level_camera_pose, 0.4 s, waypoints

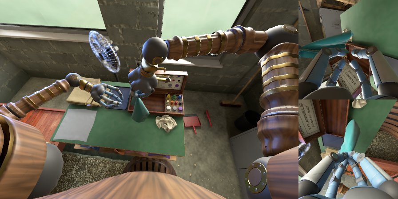R -61 500 354, -28 95 10, -63 -11 -77, 0, tips 0 -10 180, 11 0 182, 1 9 179, -12 4 179. L -200 655 397, 82 54 -18, -52 59 -61, 35, tips 0 28 178, 26 0 177, 0 -27 177, -27 0 177. Camera 1709, 0 85 53, 100 0 0
R485625338472595510437489423000t500500500i500500500m500500500r500500500 L450664349582554482448559439035t500500500i500500500m500500500r500500500

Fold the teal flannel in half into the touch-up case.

R485625338472596510437489423000t500514492i477500486m499483489r518496489 L457662352586547482453563438033t500499500i497500500m500502500r501500500
